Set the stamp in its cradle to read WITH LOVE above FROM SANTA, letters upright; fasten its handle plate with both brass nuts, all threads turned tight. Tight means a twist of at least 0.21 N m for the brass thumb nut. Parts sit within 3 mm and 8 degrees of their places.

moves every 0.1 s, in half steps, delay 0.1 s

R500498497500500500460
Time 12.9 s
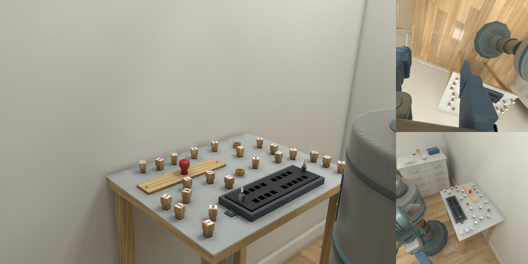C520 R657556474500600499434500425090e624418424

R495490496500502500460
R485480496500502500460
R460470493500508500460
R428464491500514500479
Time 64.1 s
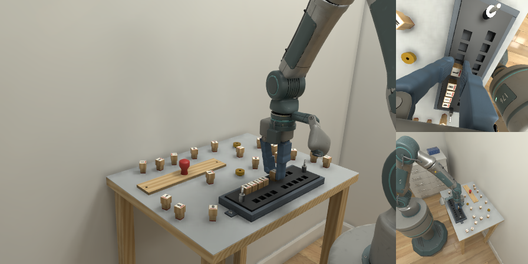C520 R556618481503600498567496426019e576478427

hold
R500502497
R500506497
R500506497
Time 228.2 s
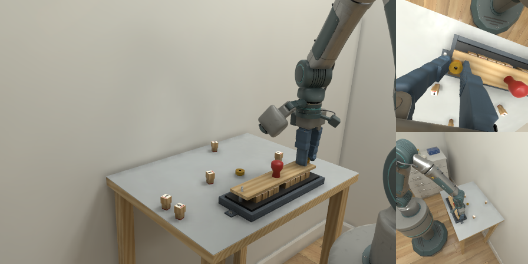C520 R575613493501600499420500440025e586479430

R500498513502614499500
R501498512503614500500
R504498512502614499500
R507498512502614499500
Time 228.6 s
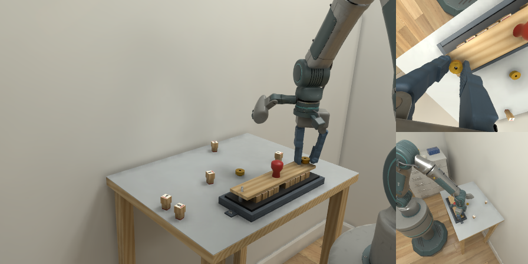C520 R574613496500600499402500519025e586480432

R510498510502614499500
R510498507502614499500
R514498505500614497500
R514498502500614497500
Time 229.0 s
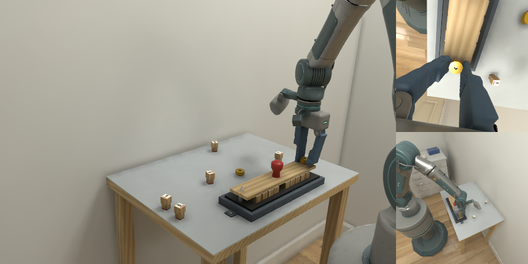C520 R576613498499600499448500586025e586480433

R514498499500614497500
R513498498500614497500
R514498495499614498500
R512498493499610498500
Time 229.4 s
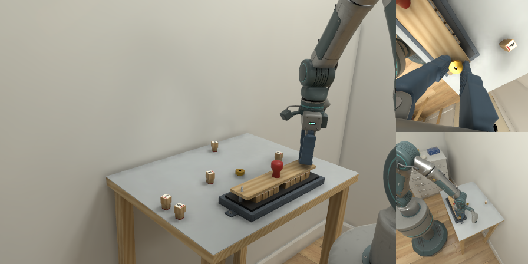C520 R578613498500600500529500596025e587480433

R508498491499596498500
R507498492499574498500
R504498495499542498500
R503498498499516498500
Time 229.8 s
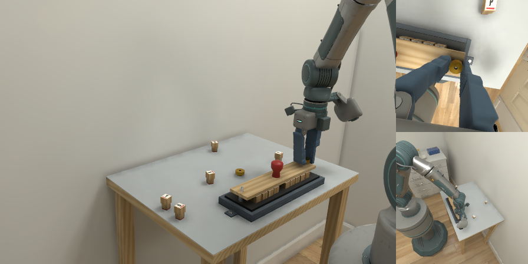C520 R580613497500600500583499555025e588479432

hold
hold
R502498499500498500510
hold
hold
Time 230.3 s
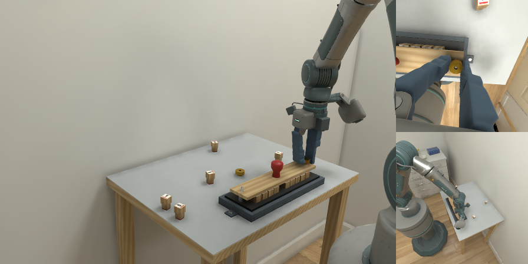C520 R580613497501600500587499549025e588479432

hold
R500496497500496500500
R501496502500472500500
R500496507500442500500
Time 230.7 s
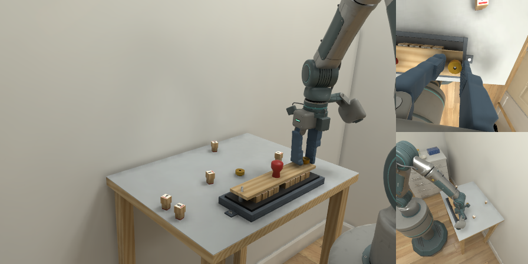C520 R581613497501600500586499550035e588479432

R496498508500414500500
R490498507500396500500
R484496505500386500500
R484496502501384502500
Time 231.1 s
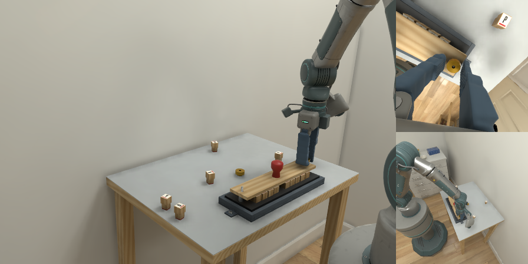C520 R580613499501600499546500589035e588480433

R483496498501384502500
R485498494501386502500
R484498492500386500500
R486498488500386500500
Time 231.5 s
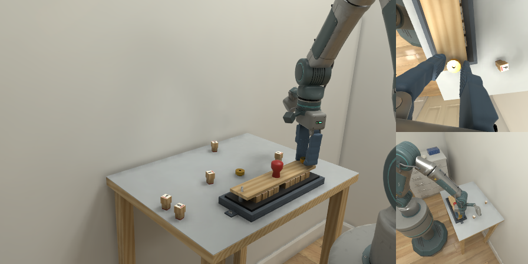C520 R576613499501600500464500593035e586480433

R489496486500384500500
R492496483501384502500
R495496484500384503500
R497498482498386501500
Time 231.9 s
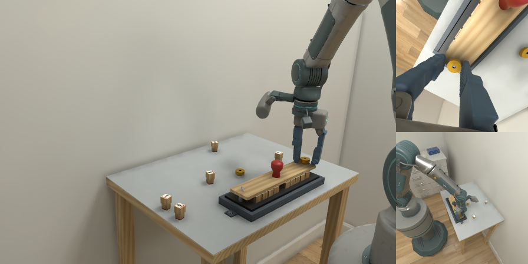C520 R574613497501600500406501535035e585480432

R501498482500386500500
R504498482500384500500
R509498481500384500500
R511498484500386500500
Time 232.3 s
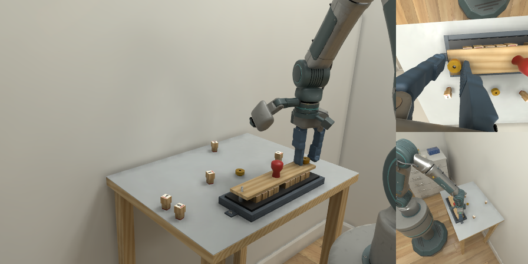C520 R574613494501600500411501454035e585478430

R513496488500386500500
R516498491499384498500
R516498495499384498500
R516498498499388498500
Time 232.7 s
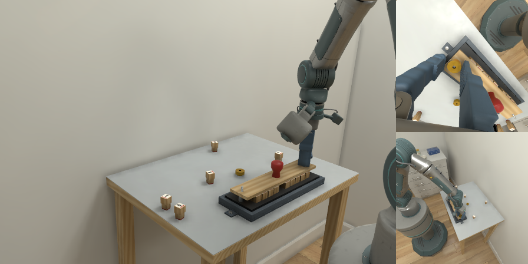C520 R576613491500600500475500403035e586478428

R511496502500404500500
R508498504500424500500
R504498505500458500500
R501498502500486500465
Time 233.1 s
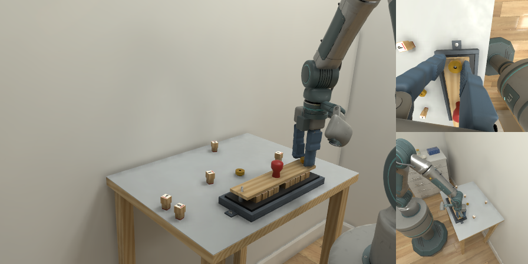C520 R579613492500600500544500410035e588478429

hold
hold
hold
R499498498502504499500
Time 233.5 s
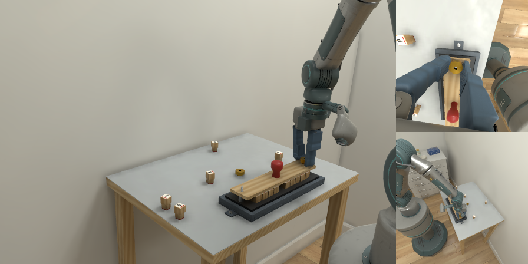C520 R579613492500600499550499413025e588478429

R498498497502528499500
R495498496500558500500
R490498497500590500500
R489498498500610500500
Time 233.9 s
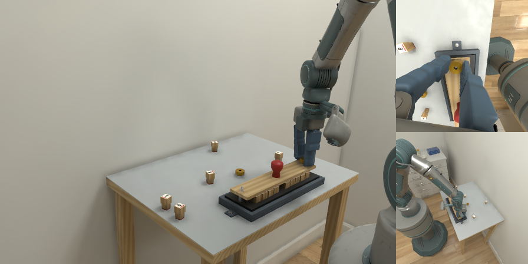C520 R578613492501600499531499405025e587478429

R488498501500618500500
R488498504500618500500
R489498506502620499500
R492498509503620500500
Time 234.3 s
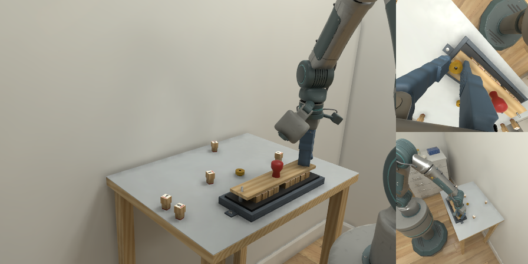C520 R576613492501600499451499413025e586478430

R493498510503620500500
R497498512503618500500
R500498513503618500500
R502498513502620499500
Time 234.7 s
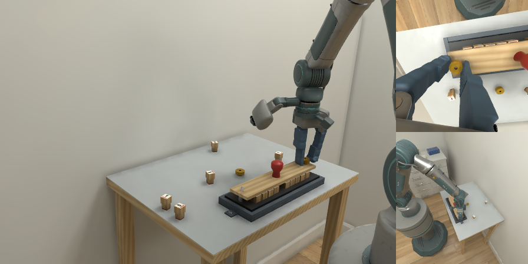C520 R574613495500600499402500482025e585479431

R505498514502620499500
R508498511502618499500
R512498509500618497500
R513498508500620497500
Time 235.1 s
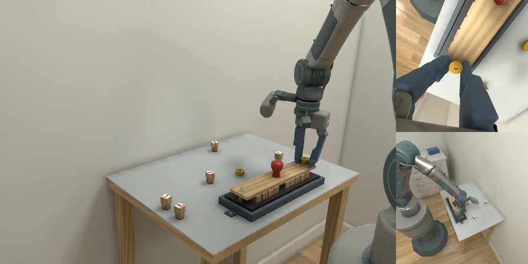C520 R575613497500600499423500563025e586480432

R514498505500620497500
R514498502500614497500
R512498499500596497500
R510498497500578497500
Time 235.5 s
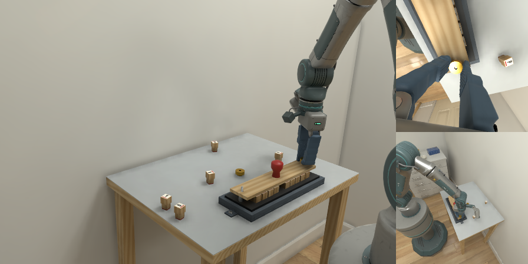C520 R577613498500600500497500600025e587480433

R509498496499568498500
R509498496499562498500
R506498495500558500500
R504498495502550499500
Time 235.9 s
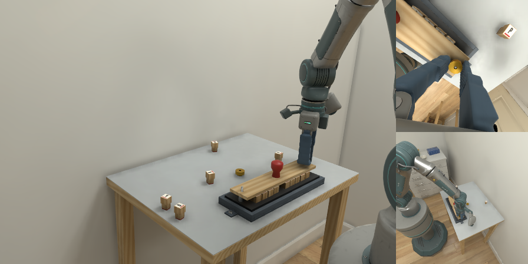C520 R579613498500600499546500589027e587480433

R504498495500532500500
R502498496
hold
hold
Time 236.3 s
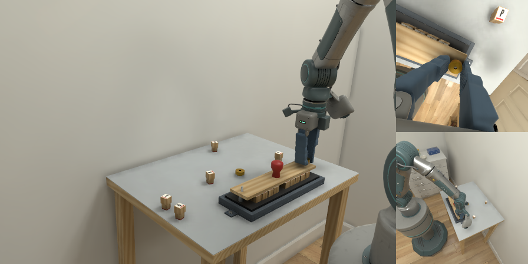C520 R580613498500600500565500576027e588480432

R500498497500500500510
R500498497500500500508
hold
hold
hold
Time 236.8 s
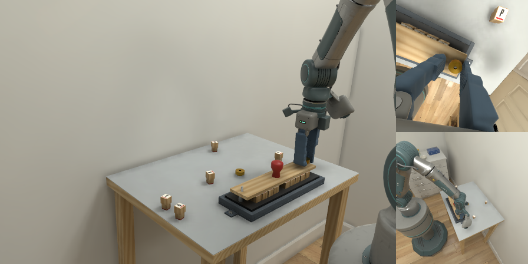C520 R580613498501600500565500576035e588480432

hold
R502496499
R503494500
R503486500
R502476499
R492468499500492500500
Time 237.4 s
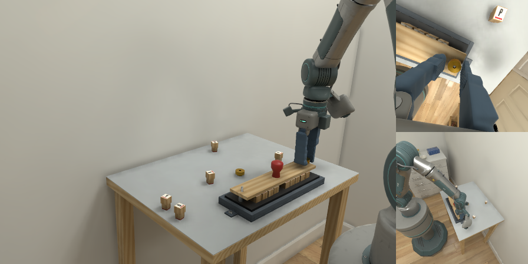C520 R580612498501600500565500576035e588480432

R476466501500478500500
R450472503500454500500
R424482504500426500500
R402492505500408500500
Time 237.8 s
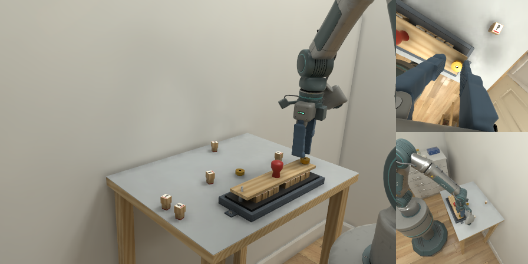C520 R575606499501600500552500586035e586478429

R395496506500400500500
R392502505501398502500
R392506505500396503500
R395512506500400503500
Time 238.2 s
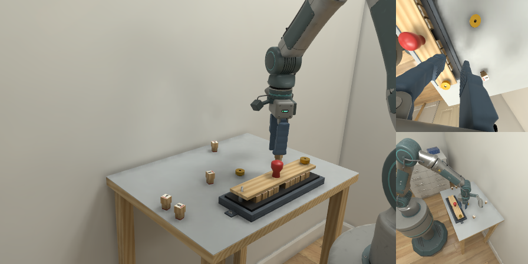C520 R554606500502600500484500599035e577480431

R402520505501408502500
R418526504501422502500
R438532501500440503500
R461532501500464503500
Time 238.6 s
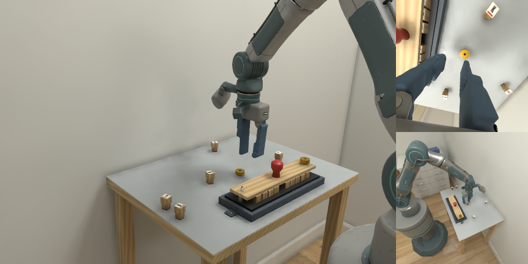C520 R533610502502600500426501567035e566486435

R483528500501484502500
R496516498
R502506496
hold
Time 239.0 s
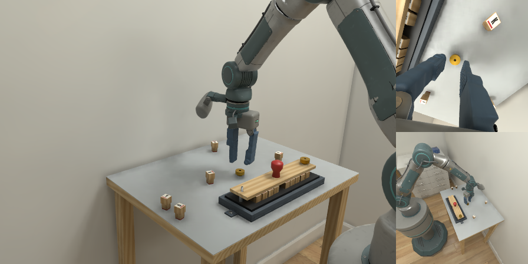C520 R528616502501600500415501553035e562490438

hold
hold
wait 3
R500510497
R500522497
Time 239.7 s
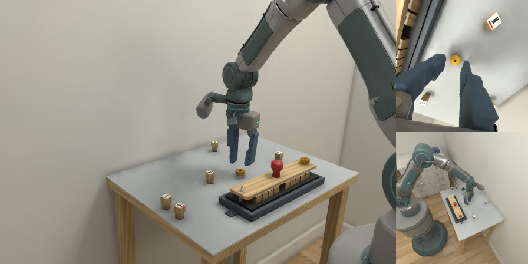C520 R528616502501600500416501554035e562490438

R502534496
R502536496
R505528496
R505514496
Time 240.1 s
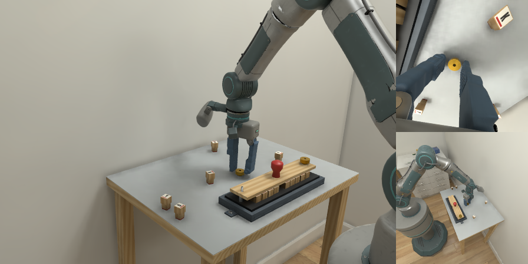C520 R529624502501600500416501553035e561493441

R504504495
hold
R500498497
R500498497500500500465
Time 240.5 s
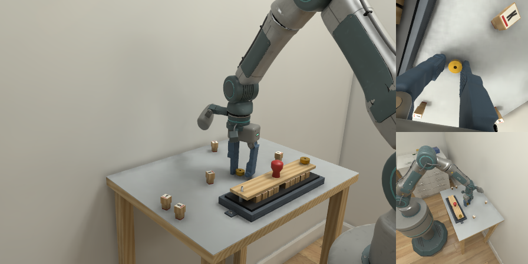C520 R529625502501600500416501553035e561493442

hold
hold
hold
hold
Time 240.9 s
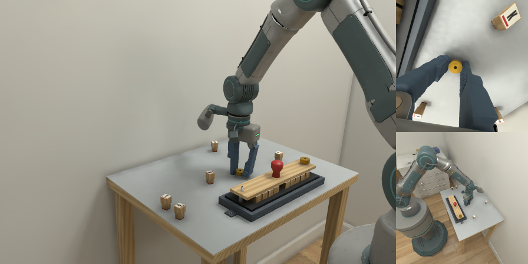C520 R529625502501600500416501553027e561494442

hold
R499482498
R500466497
R500446497500496500500
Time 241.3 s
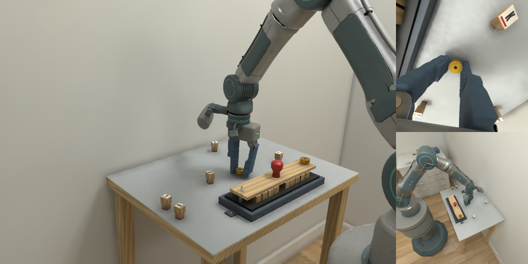C520 R529623502501600500416501554027e561493442

R501434492500488500500
R501440482500464500500
R502456469500438500500
R502470459500414500500
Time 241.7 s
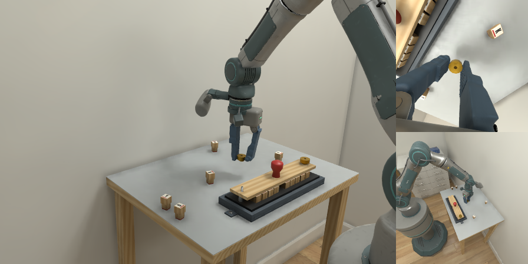C520 R530612499501600500407501537027e564487436

R501476452498400501500
R504480448498394501500
R505484449499394498500
R503486450499394498500
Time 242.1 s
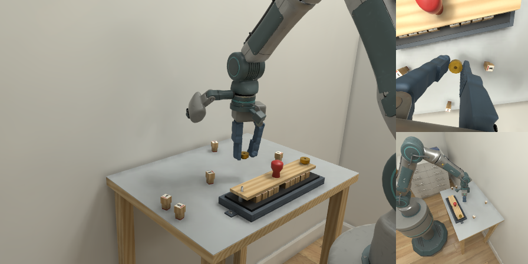C520 R530608490500600500406500466027e566482428

R502488449499394498500
R504490448498394501500
R504490448498392501500
R505492449500392500500
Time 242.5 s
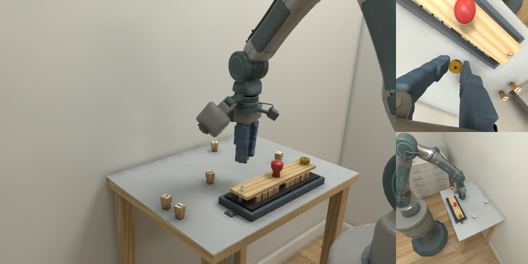C520 R531606479500600500456500410027e568477421

R503494450499392498500
R503494450499394498500
R503494450499394498500
R505496449500392500500
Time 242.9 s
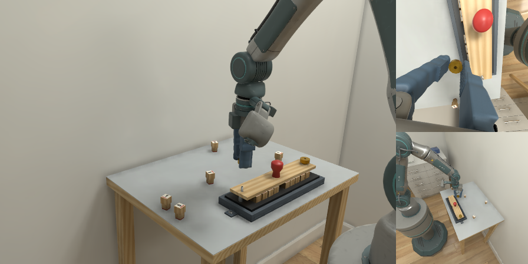C520 R531605469501600500533500406027e570474415

R504498448500392500500
R504498448500394500500
R503498450500394500500
R504498452500398500500
